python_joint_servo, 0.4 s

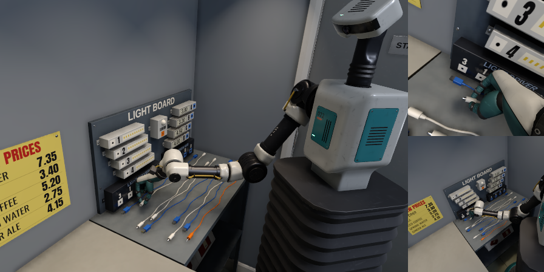R joints 23 7 72 -8 -58 47, 588 -313 30, 16 21 -97, 76 -64 -1, 1, tips 14 33 124, 17 55 125, 6 44 65, -10 41 57, -21 40 52. Torso joints 457. Base. Camera 594 624 701, -24 -90 -38, -97 23 6
arm.servo_j([0.401, 0.117, 1.248, -0.135, -1.012, 0.812])
arm.gripper.move(0.001)
arm.move_thumb(0.014, 0.033, 0.124)
arm.move_index(0.017, 0.055, 0.125)
arm.move_middle(0.006, 0.044, 0.065)
arm.move_ring(-0.010, 0.041, 0.057)
arm.move_little(-0.021, 0.040, 0.052)
torso.move(0.457)
base.move(0.000, 0.000, 0.000)

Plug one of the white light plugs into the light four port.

arm.servo_j([0.398, 0.117, 1.262, -0.133, -1.023, 0.810])
arm.gripper.move(0.000)
arm.move_thumb(0.017, 0.041, 0.122)
arm.move_index(0.018, 0.048, 0.123)
arm.move_middle(0.006, 0.045, 0.063)
arm.move_ring(-0.010, 0.043, 0.056)
arm.move_little(-0.021, 0.041, 0.051)
